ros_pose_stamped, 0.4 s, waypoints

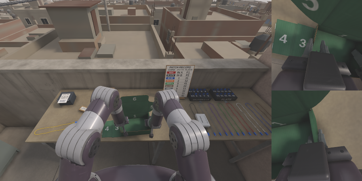R 504 -116 24, 54 4 -84, 7 -100 0, 14. L 484 96 62, 48 3 -88, 17 -98 6, 28. Base. Camera 22 -1 840, 72 -1 -69, -1 -100 0
right_pose: {position: {x: 0.5037, y: -0.1161, z: 0.0237}, orientation: {x: -0.958, y: -0.036, z: -0.283, w: 0.011}}
right_gripper: {position: 0.0137}
left_pose: {position: {x: 0.4838, y: 0.0958, z: 0.0618}, orientation: {x: 0.964, y: 0.092, z: 0.248, w: 0.007}}
left_gripper: {position: 0.0284}
base: {forward: 0.0000, left: 0.0000, turn_left: 0.000}

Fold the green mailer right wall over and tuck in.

right_pose: {position: {x: 0.5061, y: -0.1179, z: 0.0167}, orientation: {x: -0.954, y: -0.036, z: -0.297, w: 0.010}}
right_gripper: {position: 0.0093}
left_pose: {position: {x: 0.4743, y: 0.1192, z: 0.0998}, orientation: {x: 0.987, y: 0.042, z: 0.153, w: 0.032}}
base: {forward: 0.0000, left: 0.0001, turn_left: 0.000}
